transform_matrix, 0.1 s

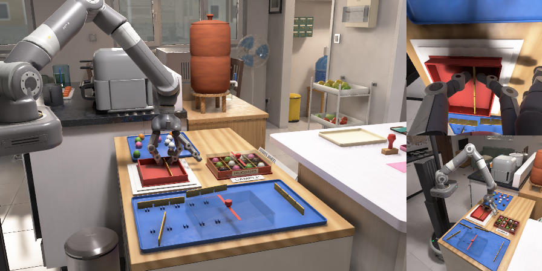R 532 27 38, -14 -13 -98, 94 -32 -9, 12, tips 0 -20 177, 30 124 158, 0 16 177, -30 124 158. Base. Camera -8 -1214 535, 47 83 -29, 87 -50 -1
matrix: 0.303 0.943 -0.137 0.532 0.939 -0.320 -0.128 0.027 -0.165 -0.089 -0.982 0.038; gripper: 0.012; thumb: 0.000 -0.020 0.177; index: 0.030 0.124 0.158; middle: 0.000 0.016 0.177; ring: -0.030 0.124 0.158
base: 0.000 0.000 0.000

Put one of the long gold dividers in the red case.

matrix: 0.303 0.943 -0.138 0.533 0.939 -0.320 -0.127 0.026 -0.163 -0.091 -0.982 0.044; gripper: 0.017; thumb: 0.000 -0.021 0.176; index: 0.030 0.125 0.157; middle: 0.000 0.019 0.178; ring: -0.030 0.125 0.157
